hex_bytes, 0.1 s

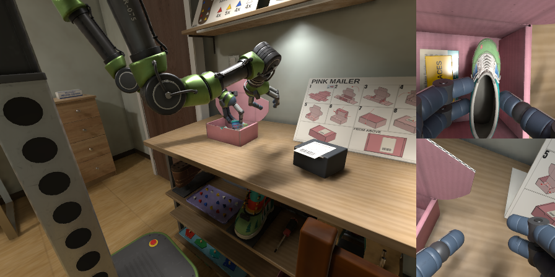R 231 179 800, 50 71 50, 86 -30 -42, 41, tips 0 -30 145, 12 29 147, -12 29 146. L 118 267 900, 38 92 0, 62 -26 -74, 22, tips 0 19 144, 12 -19 146, -12 -20 146. Base. Camera 1147, -3 36 93, 100 9 0

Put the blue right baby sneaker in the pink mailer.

800800800800800800AC78008008008008008008008008007DF7E087A800800800F1B800800800800800800800800800800800800
